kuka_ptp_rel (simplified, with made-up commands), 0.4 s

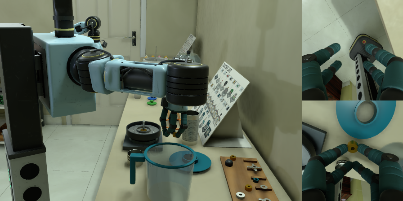R joints 99 70 -102 132 -83 90 -24, 329 -233 113, -14 -1 -99, -8 -100 3, 14, tips 19 -15 131, 19 15 131, -19 5 130, -19 -6 130. L joints 123 106 -99 134 -80 112 -32, 289 391 215, 0 0 -100, 47 -88 0, 42, tips 18 29 131, 19 -29 131, -19 -29 131, -19 29 131. Torso joints 677. Base. Camera -199 -992 521, 48 82 -31, 87 -50 2

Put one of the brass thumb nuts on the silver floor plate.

R: PTP_REL {A1 -1.71, A2 -19.54, A3 2.26, A4 1.95, A5 0.63, A6 -2.10, A7 6.26}
R: GRIP(0.0)
L: PTP_REL {A1 -0.09, A2 0.17, A3 -0.11, A4 0.11, A5 -0.17, A6 -0.14, A7 -0.09}
L: GRIP(42.5)
SET_torso({t1 1.1})
